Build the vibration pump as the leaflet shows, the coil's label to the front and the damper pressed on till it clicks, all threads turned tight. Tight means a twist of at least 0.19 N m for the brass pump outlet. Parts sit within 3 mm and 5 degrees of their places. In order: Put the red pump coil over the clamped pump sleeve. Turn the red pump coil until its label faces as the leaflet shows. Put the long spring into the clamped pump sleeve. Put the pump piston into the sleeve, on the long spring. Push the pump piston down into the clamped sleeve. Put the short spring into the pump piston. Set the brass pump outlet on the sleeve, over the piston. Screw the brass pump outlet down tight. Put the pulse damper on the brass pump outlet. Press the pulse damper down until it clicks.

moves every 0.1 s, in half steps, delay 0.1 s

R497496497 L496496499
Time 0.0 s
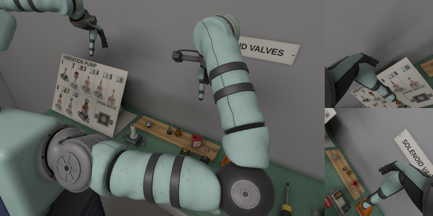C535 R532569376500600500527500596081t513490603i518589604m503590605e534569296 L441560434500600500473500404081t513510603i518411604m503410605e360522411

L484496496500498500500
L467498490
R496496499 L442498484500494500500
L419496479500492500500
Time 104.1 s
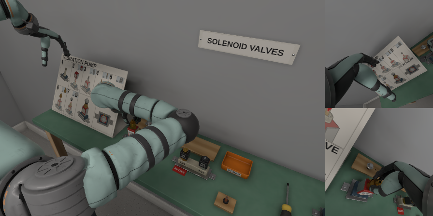C535 R472626406500600500579500562019t515523605i521553606m504556606e515583349 L413560409500600500466500406081t513510603i518411604m503410605e332522406

R501498494498422499500t499497499i500502499m500503499
R503498495500406500500t499496500i499506500m500504499
R503498495501404498500t499497500i499506500m501503500
R502498497501404498500t499498500m501501500
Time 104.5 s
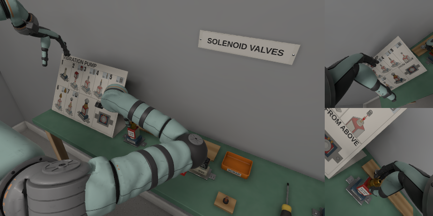C535 R472627405499600499535501594026t514520604i521558605m504560605e521595339 L413560409500600500466500406081t513510603i518411604m503410605e332522406

R499498497500404500500t499499500i500501500
R500498500502404501500m500499500
R500498500502402501500e501520482
R501496498500402500500
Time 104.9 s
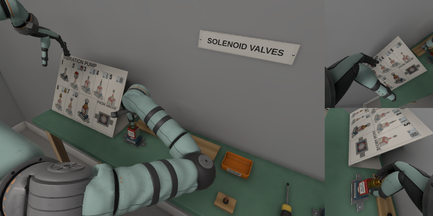C535 R472627405500600500455500589028t513519604i520560605m505560605e525603328 L413560409500600500466500406081t513510603i518411604m503410605e332522406

R499496497500404500500e488508521
R498496499500404500500
R498498499500404500500
R498498499500404500500
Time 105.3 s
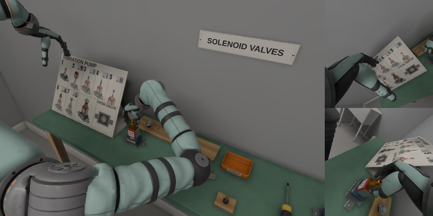C535 R472627405500600499407500537028t513519604i520560605m505560605e521602335 L413560409500600500466500406081t513510603i518411604m503410605e332522406

R499498497500406500500
R499496497501406498500
R498496499503412499500
R498496499500444500500
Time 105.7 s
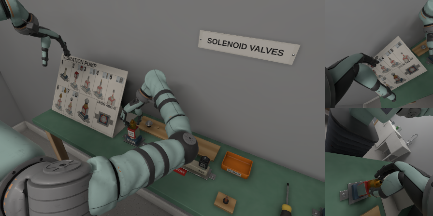C535 R472627405500600500405500468028t513519604i520560605m505560605e514596347 L413560409500600500466500406081t513510603i518411604m503410605e332522406

hold
hold
hold
hold
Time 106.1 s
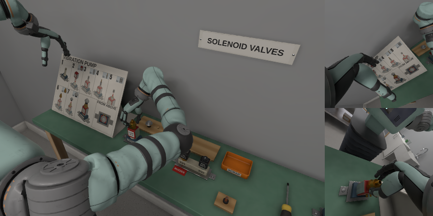C535 R472627405500600500409500460028t513519604i520560605m505560605e512595349 L413560409500600500466500406081t513510603i518411604m503410605e332522406

Rt500502500i500498500m500497500
Rt500505500i500495500m500495500
Rm500495500
R499496497t499504500i500495500m500495500
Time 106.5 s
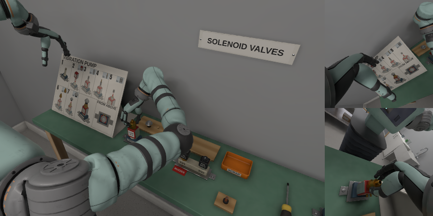C535 R472627405500600500408500460021t513522605i520556605m505555605e512595349 L413560409500600500466500406081t513510603i518411604m503410605e332522406

Rt499499500i500495500m500495500
R499496497500510500500i500495500m500500499
R499498497500548500500i500495500m500500499e517528471
R499498497500586500500t500505499i499499499m500496498
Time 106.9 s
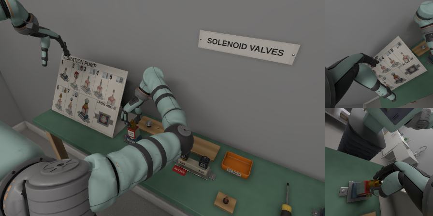C535 R472627405501600500403500475020t512520605i521551606m505554605e514597346 L412560409500600500466500406081t513510603i518411604m503410605e332522406

R502498497502604501500t501513497i499496498m500493498
R502498497502608501500t502519495i498492497m500490497
R501498498502610501500t503521493i498490496m499487495e530518439
R501498498500608500500i498489496m499486494
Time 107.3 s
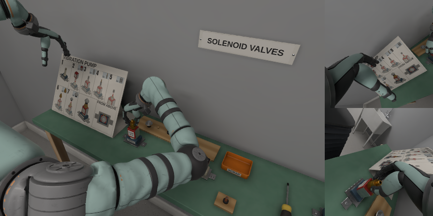C535 R472627405501600500410501544016t512525604i520551605m506555606e521602335 L413560409500600500466500406081t513510603i518411604m503410605e332522406

R501498498500608500500e519494467
R501498498502608501500t501518494
R501498498502610501500m499486494
R501498498500610500500e489478535
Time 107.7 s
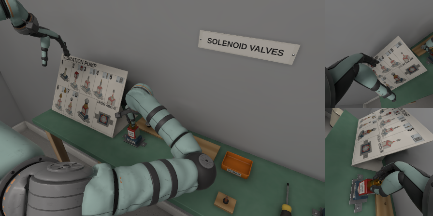C535 R472627405500600500480500598015t513525604i521551605m505554606e525600329 L413560410500600500466500406081t513510603i518411604m503410605e332522406

R502498497500610500500
R502498497500610500500
R502498497499610497500
R502496497499600497500
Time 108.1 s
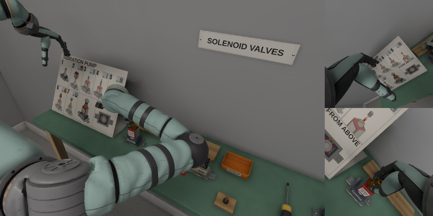C535 R472627406499600500559501581015t513525604i521551605m504554605e519590343 L413560410500600500466500406081t513510603i518411604m503410605e332522406

R503496495499562497500
R503496495499524497500
hold
hold
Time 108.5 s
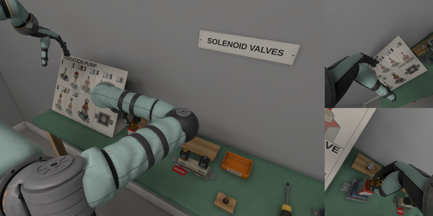C535 R472627406500600501579500561015t513525604i521551605m504554605e515582349 L412560410500600500466500406081t513510603i518411604m503410605e332522406

R500496496500500500500
hold
Rt499518494i497491497
hold
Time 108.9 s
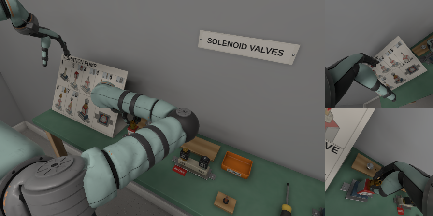C535 R472627406500600501580500560015t514525604i521551605m504554605e515582349 L413560410500600500466500406081t513510603i518411604m503410605e332522406

Rt499515495i498492497m501488495
Rt500507498i500496499m500495498
R502496492t501500500i501500500m499500500
Rt500499500i500501500m499501500
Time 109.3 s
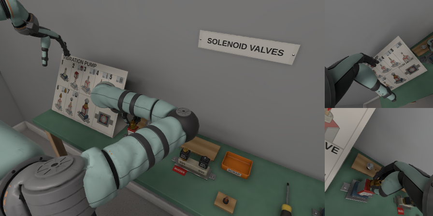C535 R472627406500600501580500560016t514524604i521551605m505554606e515582349 L413560410500600500466500406081t513510603i518411604m503410605e332522406

R500496496498496499500t499498500i500501500m500501500
R500498496498466499500t499498500i499501500m500502500
R500498496498430499500t499496500i500504500m500504500
R501498494498410499500i499506499m501504499
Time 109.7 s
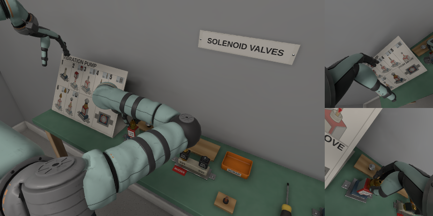C535 R472627406500600500561500579022t514521604i521555606m504558606e519589344 L412560410500600500466500406081t513510603i518411604m503410605e332522406

R503498495500404500500i499506499
R502498497503404499500i499503500m501501500
R499498497503404499500m501500500
R498498499500404500500e512524463
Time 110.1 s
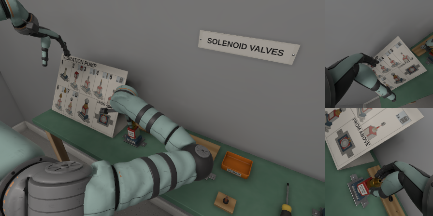C535 R472627405500600500502500600028t513519604i520560605m505560605e523598333 L413560409500600500466500406081t513510603i518411604m503410605e332522406

R500498500500404500500
R501496498500404500500e497514498
R499496497500404500500
R498498499500404500500
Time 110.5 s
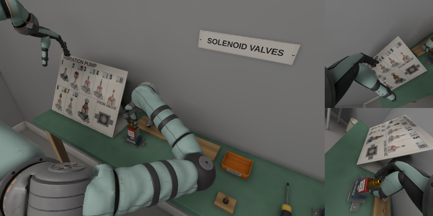C535 R472627405500600500429501570028t513519604i520560605m506560605e524602329 L413560409500600500466500406081t513510603i518411604m503410605e332522406

R498498499500406500500
R499496497500404500500e468492556
R499496497500404500500
R498498499500404500500
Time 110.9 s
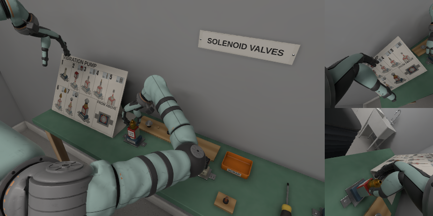C535 R472627405500600500400500505028t513519604i520560605m506560605e518600340 L413560409500600500466500406081t513510603i518411604m503410605e332522406

R498498499501408498500
R498496499501438498500
R499496497500476500500
hold
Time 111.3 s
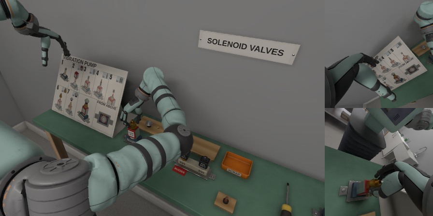C535 R472627405500600500409500459028t513519604i520560605m506560605e512595349 L413560410500600500466500406081t513510603i518411604m503410605e332522406

R500496496
hold
hold
R498498499t499504500i500496500m500495500
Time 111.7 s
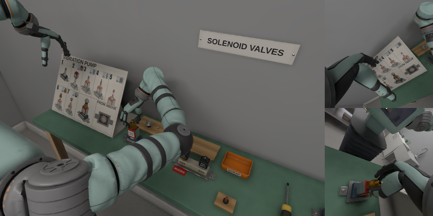C535 R472627405500600500408500460028t513519604i520560605m506560605e512595349 L413560409500600500466500406081t513510603i518411604m503410605e332522406

Rt499505500i500495500
Ri500495500m500495500
Rt500499500i500495500m500495500
R499496497500502500500i500495500m500495500
